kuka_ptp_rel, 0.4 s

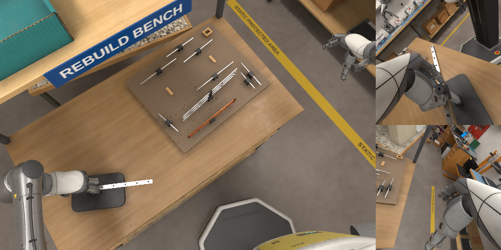R joints 69 73 -38 100 -107 86 -141, 632 -296 276, 0 0 -100, 100 0 0, 104, tips 9 -10 133, 25 112 135, 7 113 135, -11 113 131. L joints 74 108 -83 88 144 -86 -99, 422 606 159, -1 1 -100, -1 100 1, 25, tips 15 -30 133, 26 -71 135, 6 -70 135, -11 -47 60. Torso joints 611. Base. Camera 272 295 1098, 29 -7 -95, -23 -97 0

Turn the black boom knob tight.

R: PTP_REL {A1 -0.09, A2 -0.05, A3 -0.04, A4 -0.09, A5 -0.06, A6 -0.11, A7 -0.06}
L: PTP_REL {A1 -3.00, A2 11.07, A3 -0.43, A4 14.83, A5 -3.59, A6 28.99, A7 34.64}
L: GRIP(30.3)
L: SET_thumb({thumb_x -0.5, thumb_y 0.9, thumb_z 0.4})
L: SET_index({index_x 0.0, index_y -1.7, index_z 0.0})
L: SET_middle({middle_x 0.0, middle_y -2.9, middle_z 0.2})
L: SET_ring({ring_x 0.0, ring_y 1.6, ring_z 3.5})
